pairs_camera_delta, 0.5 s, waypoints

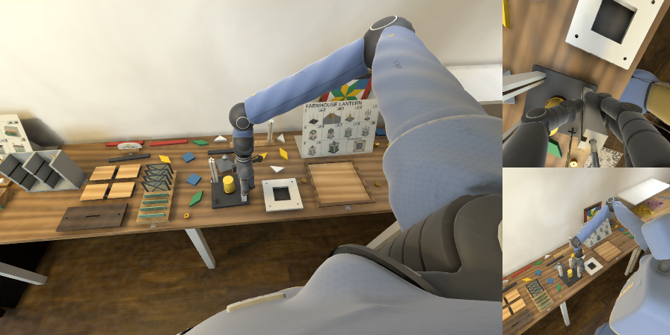R -31 83 939, -1 67 74, 41 68 -61, 6, tips 0 -15 175, 15 5 177, -15 22 177. Base. Camera 894, 0 -64 -77

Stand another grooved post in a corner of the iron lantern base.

position x=+0 y=+0 z=+1 rotation rx=+0.4 ry=-1.7 rz=-1.9 grip=-6 thumb thumb_x=+0 thumb_y=+15 thumb_z=-7 index index_x=+0 index_y=-2 index_z=-1 middle middle_x=+0 middle_y=-23 middle_z=-9 | base forward=+0 left=+0 turn_left=+0.0
